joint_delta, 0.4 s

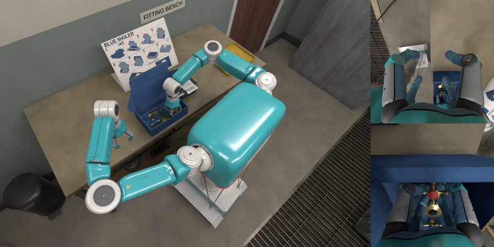R joints 99 20 -82 94 95 -80 -34, 379 39 856, 0 1 -100, -61 80 1, 16, tips 0 -15 122, 18 0 122, 0 14 122, -12 0 122. L joints 93 97 -68 120 -67 97 83, 361 379 1019, 1 1 -100, 80 60 1, 68, tips 0 41 123, 40 0 123, 0 -40 123, -40 0 123. Torso joints 354. Base. Camera -107 496 1820, 33 -40 -85, -73 -69 3

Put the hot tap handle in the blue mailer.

R495498497498495503499506t500497500i503500500m500503500r497500500 L500499500499500500500501t500500500i501500500m500499500r499500500 B500500500
